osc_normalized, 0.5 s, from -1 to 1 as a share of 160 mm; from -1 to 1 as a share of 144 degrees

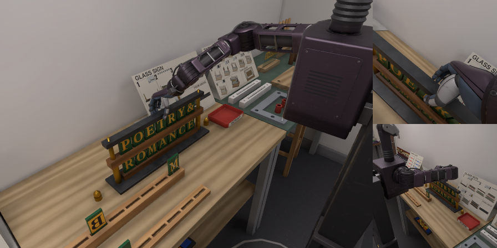R 553 88 204, 1 22 -97, 100 8 3, 41, tips 13 12 104, 17 66 105, 4 66 105, -11 66 102, -23 68 92. Base. Camera -36 652 729, 51 -64 -58, -78 -62 -1

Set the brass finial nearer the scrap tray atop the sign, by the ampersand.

[0.001, 0.003, 0.173, 0.000, 0.000, 0.000, 0.00, -0.001, 0.006, 0.000, 0.000, 0.000, 0.000, 0.000, 0.000, 0.000, 0.000, 0.000, 0.000, 0.000, 0.000, 0.000, 0.000, 0.000, 0.000]
